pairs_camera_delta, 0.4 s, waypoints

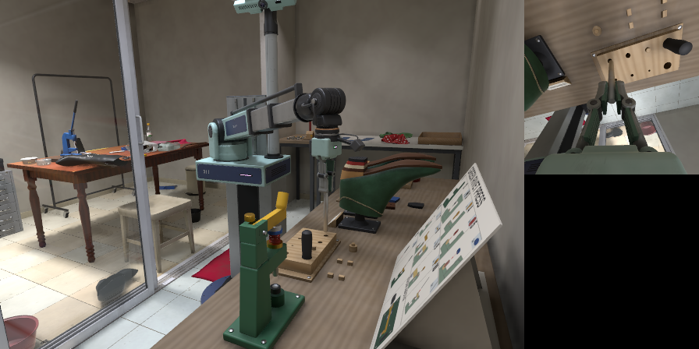R 175 32 929, 2 98 21, -68 16 -71, 11. Base. Camera 420, -3 -98 -22

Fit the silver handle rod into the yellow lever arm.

position x=-50 y=-115 z=-114 rotation rx=-11.4 ry=-9.0 rz=+6.2 grip=-11 | base forward=+0 left=+0 turn_left=+0.0
